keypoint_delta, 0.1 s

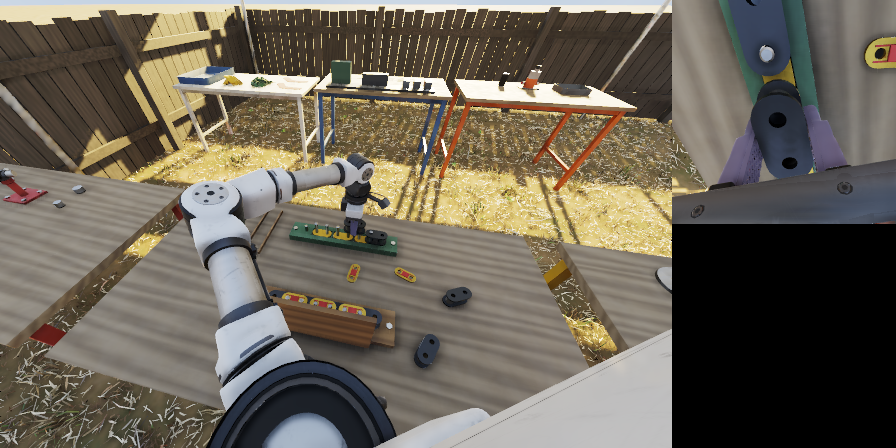R 62 539 525, 1 100 1, -20 1 -98, 36. Base. Camera 618, 0 71 71, 100 0 0

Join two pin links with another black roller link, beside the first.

R500501500498501489503501511 B500500500
